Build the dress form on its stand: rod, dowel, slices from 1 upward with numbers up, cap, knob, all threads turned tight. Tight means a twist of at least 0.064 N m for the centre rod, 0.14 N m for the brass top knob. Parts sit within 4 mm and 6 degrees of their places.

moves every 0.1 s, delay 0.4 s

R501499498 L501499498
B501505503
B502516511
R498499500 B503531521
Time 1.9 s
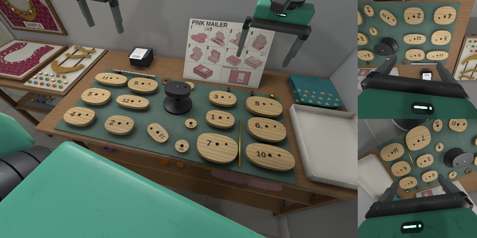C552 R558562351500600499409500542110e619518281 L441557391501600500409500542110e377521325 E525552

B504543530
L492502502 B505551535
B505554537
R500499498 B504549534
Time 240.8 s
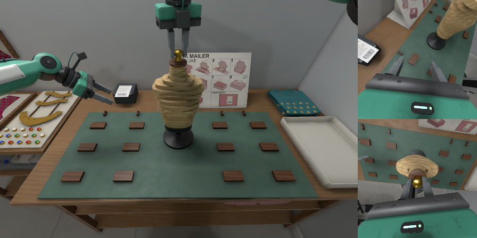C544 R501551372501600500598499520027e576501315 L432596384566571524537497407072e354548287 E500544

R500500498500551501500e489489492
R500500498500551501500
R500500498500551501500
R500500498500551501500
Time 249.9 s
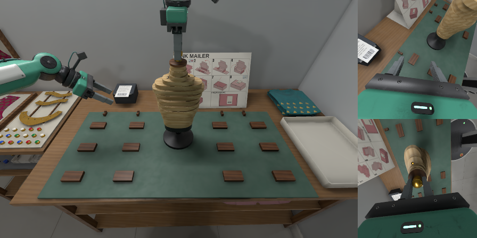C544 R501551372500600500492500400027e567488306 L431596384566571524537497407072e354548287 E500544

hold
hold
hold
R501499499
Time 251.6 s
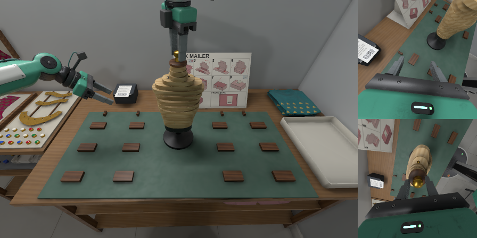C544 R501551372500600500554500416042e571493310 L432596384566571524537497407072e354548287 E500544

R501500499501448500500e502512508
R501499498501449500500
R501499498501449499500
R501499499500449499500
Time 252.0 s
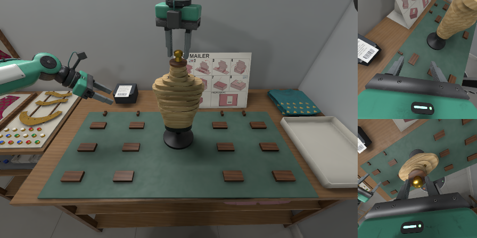C544 R501551372500600500598500480042e575499314 L432596384566571524537497407072e354548287 E500544

R501499499500449500500
R501499499500449500500e501511507
R502500498500449500500
R501499498500449500500
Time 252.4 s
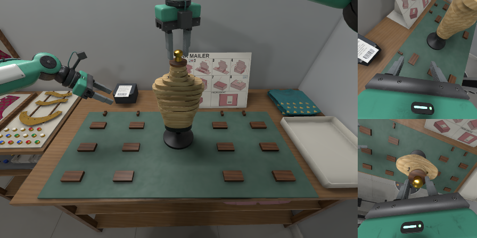C544 R501551372501600500583499556042e577503317 L432596384566571524537497407072e354548287 E500544

R501500498501448500500
R501499499501449500500
R502499499500449500500e498510505
R501499499500449500500
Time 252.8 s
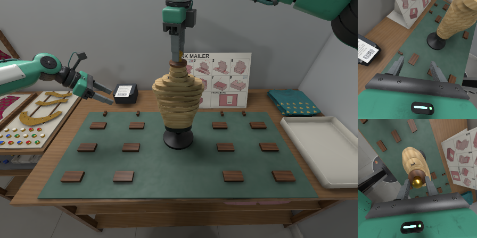C544 R501552372500600500520500598042e578509320 L432596384566571524537497407072e354548287 E500544

R501499498501448500500
R501499498501448499500
R502499499500448499500
R501500499500449500500e497508504
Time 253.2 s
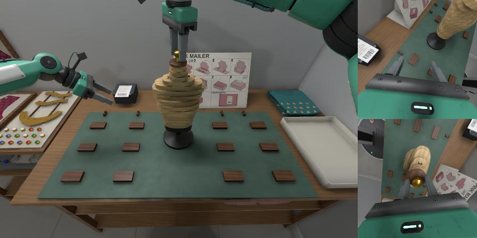C544 R501551372500600500445500583042e579513322 L432596384566571524537497407072e354548287 E500544

R501500498500449500500
R501499498501448500500
R501499499501450500500
R502499499500460500500
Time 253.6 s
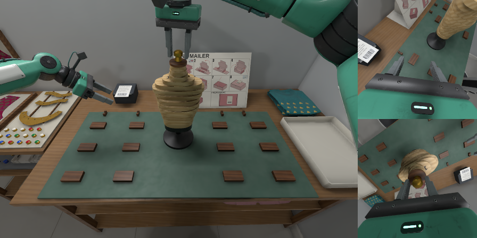C544 R501551372500600500402500519042e578518325 L432596384566571524537497407072e354548287 E500544

R501500498500471500500
R501499498500485500500
R501499498500495499500
hold
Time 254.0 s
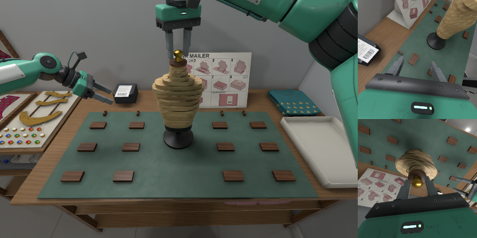C544 R501551372500600500416500446042e579521326 L432596384566571524537497407072e354548287 E500544

R501499499501500500460
R502499499500501501460
R502499499500501500471
R501499498500500500500
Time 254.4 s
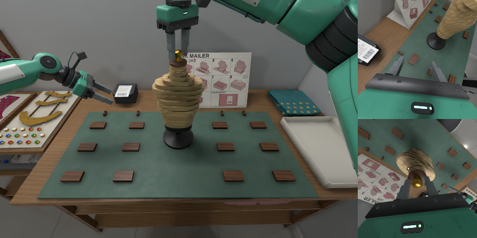C544 R501551372500600499429500430042e578522327 L432596384566571524537497407072e354548287 E500544

hold
hold
hold
R501499498500511500500
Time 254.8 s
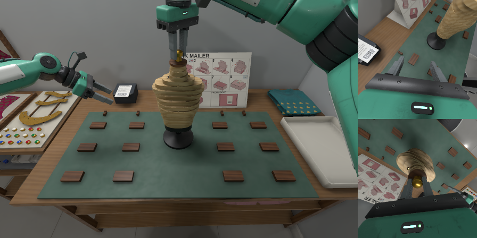C544 R501551372500600500428500430027e578522326 L432596384566571524537497407072e354548287 E500544

R501499498500524500500
R501499498500536500500e499493497
R501499499500546501500
R501499499499550501500
R501499498499551501500
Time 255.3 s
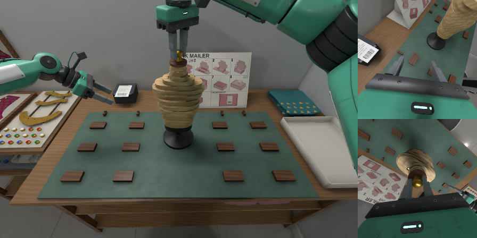C544 R501551372500600500424500436027e578522326 L432596384566571524537497407072e354548287 E500544

R501499498500552501500
R501499499500552501500e499491496
R501499499500552501500
R501499498500551501500
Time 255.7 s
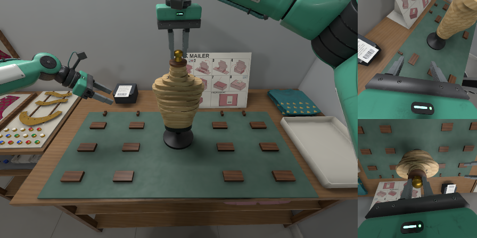C544 R501551372500600500400500495027e578519325 L431596384566571524537497407072e354548287 E500544

R501499499500551501500
R501499499500551501500
R501499499500552501500e498490495
R501499498500552501500
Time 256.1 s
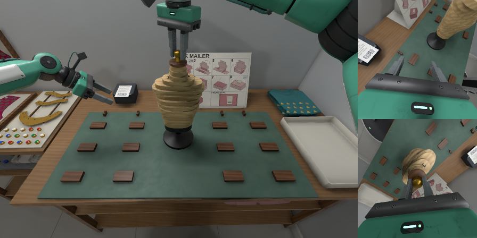C544 R501551372501600500420501561027e578515323 L431596384566571524537497407072e354548287 E500544

R501499498500551501500
R501499499500552500500
R501499499500552500500
R501499499500552501500e495489494
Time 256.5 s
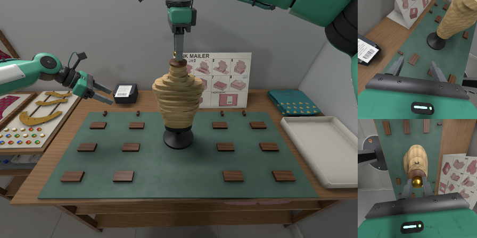C544 R501552372500600500497500600027e578511321 L432596384566571524537497407072e354548287 E500544

R502499499500551501500
R501499499500551501500
R501499499499552501500
R501500499499552501500e492489493
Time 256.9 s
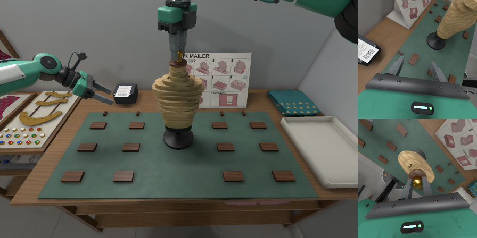C544 R501552372500600500569500573027e577507319 L432596384566571524537497407072e354548287 E500544

R501500499500552501500
R501500499500552501500
R501500499500552501500
R501500499500552501500
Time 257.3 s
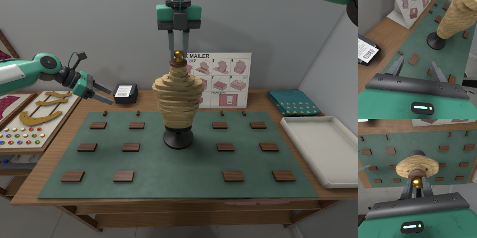C544 R501552372501600500600499503027e576501316 L432596384566571524537497407072e354548287 E500544

R501500499500552501500
R501500499500551500500e488488491
R502500499500552500500
R502500499500549500500
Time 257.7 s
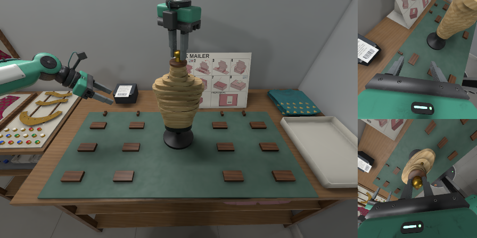C544 R501552372500600500572499431027e573495312 L432596384566571524537497407072e354548287 E500544

R502500499500540500500
R502500499500530500516
R501500499500515500500
R501500499500504500500
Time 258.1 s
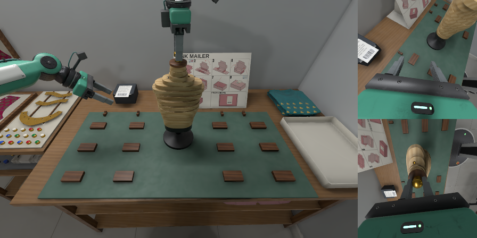C544 R501552372500600500501500400027e569490307 L432596384566571524537497407072e354548288 E500544

hold
hold
hold
hold
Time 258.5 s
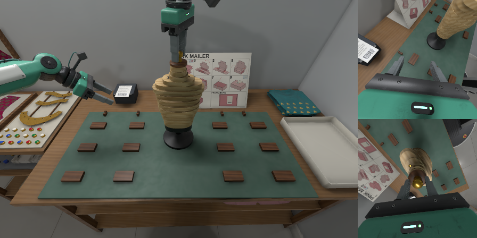C544 R501552372500600500457500410043e566487305 L432596384566571524537497407072e354548288 E500544

R501499499500489500500
R501499499500476500500
R502499499500462500500
R502499498501452500500
R502499498501447500500e508514511
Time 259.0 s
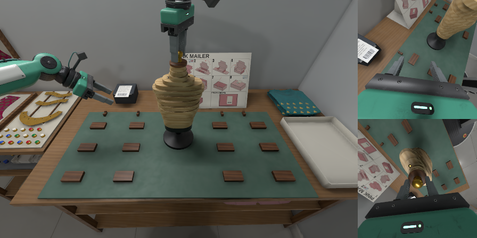C544 R501552372500600500459500409043e566487305 L432596384566571524537497407072e354548287 E500544

R501499498500446500500
R501499499500447500500
R501499499501447500500
R501500498501447500500e504513510
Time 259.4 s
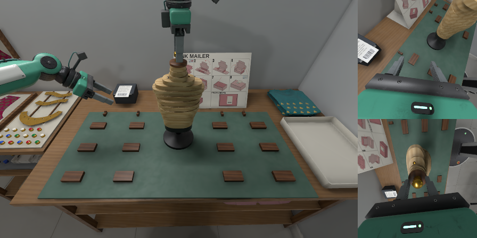C544 R501552372500600500520500402043e570491308 L432596384566571524537497407072e354548287 E500544

R502499498500447500500
R501498498500447500500
R501500499501447500500
R501500499501446500500
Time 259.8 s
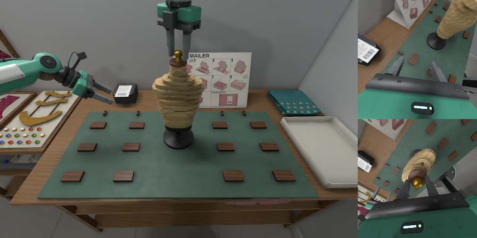C544 R501552372500600500585500448043e574497312 L432596384566571524537497407072e354548287 E500544

R501499498500449500500e501511508
R501499498500458500500
R501499499501470500500
R501500499500484500500
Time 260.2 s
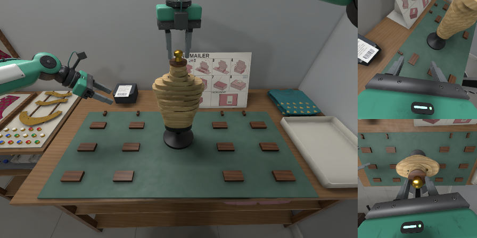C544 R501552372500600500597500526043e576502316 L432596384566571524537497407072e354548287 E500544

hold
hold
R501499498501501500460
R502499498501500500460
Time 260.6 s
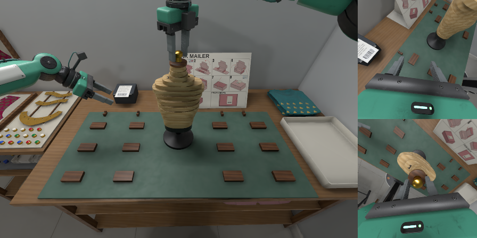C544 R501552372500600500567500574043e578506319 L432596384566571524537497407072e354548287 E500544

R502499499500500500463
hold
R501499498
hold
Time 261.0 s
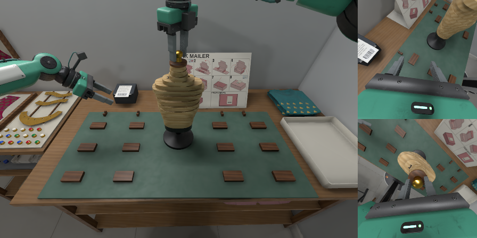C544 R501552372500600500566500575028e578507319 L432596384566571524537497407072e354548287 E500544

hold
R501499498500511500500
R501499498500524500500
R501499499500537500500
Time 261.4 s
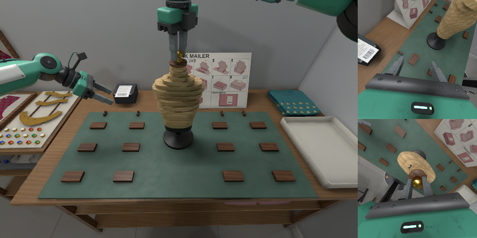C544 R501552372500600500566500575027e578507319 L432596384566571524537497407072e354548287 E500544

R501499499499547500500
R501499498499551501500e493489493
R501499498500553501500
R501499498500553501500
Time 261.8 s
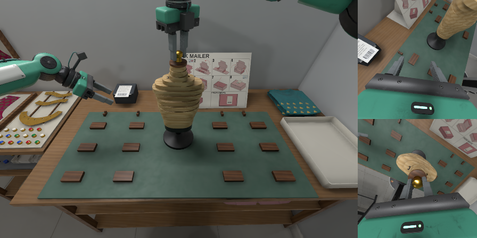C544 R501552372500600500583500556027e578506318 L432596384566571524537497407072e354548287 E500544

R501499499500553501500
R501499499500552501500
R501499499500552501500e490488492
R501499499500552501500
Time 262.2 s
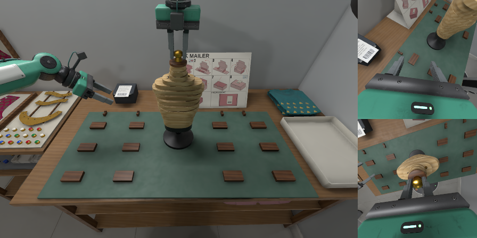C544 R501552372501600500598499481027e575500315 L432596384566571524537497407072e354548287 E500544

R501499499500553501500
R501499499500553500500
R502499499500551500500
R502499499500542500500
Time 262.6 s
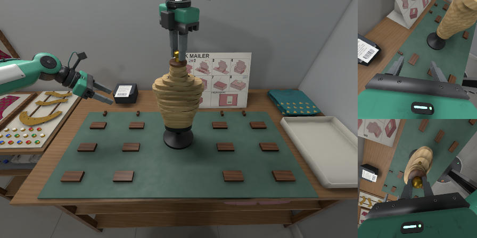C544 R501552372500600500555499417027e572495311 L432596384566571524537497407072e354548287 E500544

R501499499500531501515
R502499499500518500500
hold
hold
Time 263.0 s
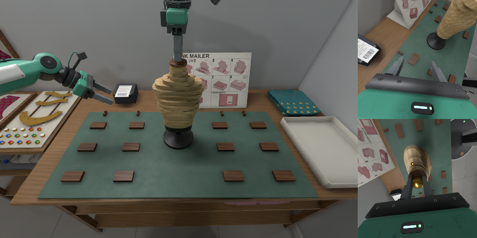C544 R501552372500600500483500402028e568489307 L432596384566571524537497407072e354548287 E500544

hold
hold
R502487498
R504477498
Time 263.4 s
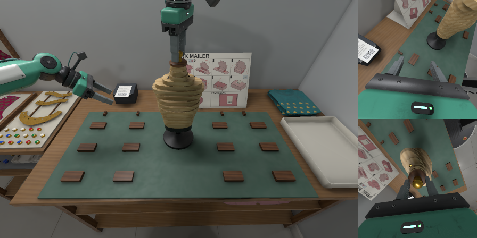C544 R501552372500600500462500408043e567488305 L432596384566571524537497407072e354548287 E500544

R513478498
R525485498e513495494
R538492499
R546496499
R549499499
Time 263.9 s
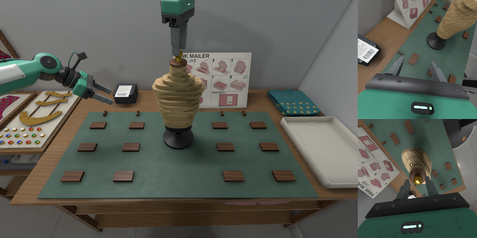C544 R502546372500600500462500408043e567486304 L432596384566571524537497407072e354548287 E500544

R548499499
R547499499
R544499499
R534499498e524507497
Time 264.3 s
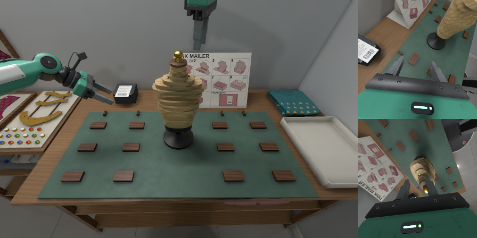C544 R519543372500600500462500408043e577484300 L432596384566571524537497407072e354548287 E500544

R524500498e519510502
R514500499e511509504
R507499500
hold
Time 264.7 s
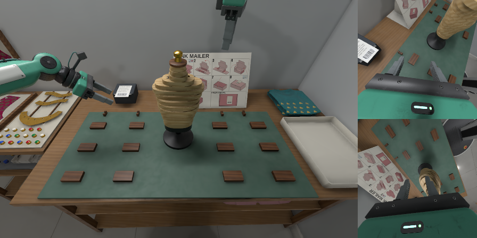C544 R537543372500600500462500408043e592485296 L431596384566571524537497407072e354548287 E500544

hold
R501499498
hold
hold
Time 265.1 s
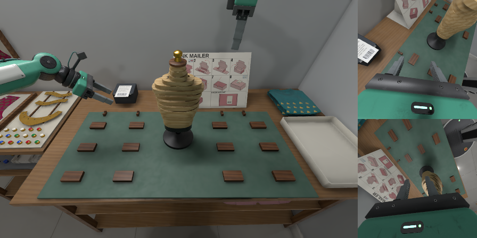C544 R543543372500600500462500408043e598487296 L431596384566571524537497407072e354548287 E500544

hold
hold
hold
hold
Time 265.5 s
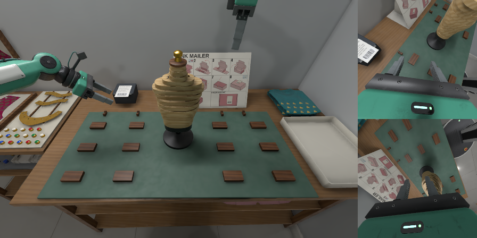C544 R543543372500600500462500408043e598487296 L431596384566571524537497407072e354548287 E500544

hold
hold
hold
hold
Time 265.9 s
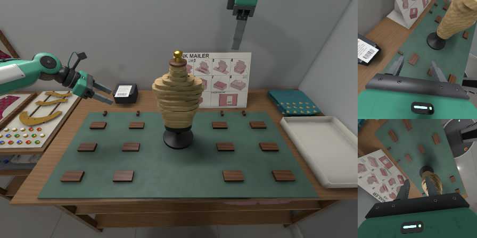C544 R543543372500600500462500408043e598487296 L431596384566571524537497407072e354548287 E500544

done
